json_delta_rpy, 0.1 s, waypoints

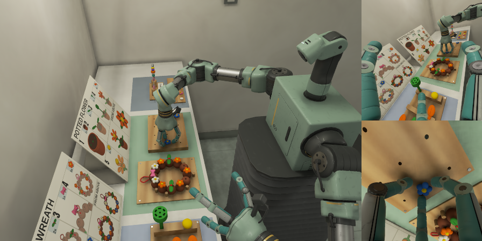R 509 -201 36, 0 0 -100, -33 94 0, 39, tips 0 -27 146, 24 13 147, -24 14 146. L 407 291 294, 52 -85 -7, -82 -52 23, 142, tips 0 82 147, 71 -41 147, -71 -41 147. Base. Camera 515 683 871, -6 -77 -63, -100 9 -1

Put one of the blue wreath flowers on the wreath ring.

{"right": {"position": {"x": -0.6, "y": 1.0, "z": -1.7}, "grip": 0.22, "thumb": {"thumb_x": 0.0, "thumb_y": 4.0, "thumb_z": 0.0}, "index": {"index_x": -4.5, "index_y": -2.0, "index_z": 0.0}, "middle": {"middle_x": 3.5, "middle_y": -2.0, "middle_z": 0.0}}, "left": {"position": {"x": 0.0, "y": 0.0, "z": 0.2}, "rotation": {"roll": 0.0, "pitch": -0.1, "yaw": 0.0}}, "base": {"forward": 0.6, "left": 0.9, "turn_left": 0.0}}
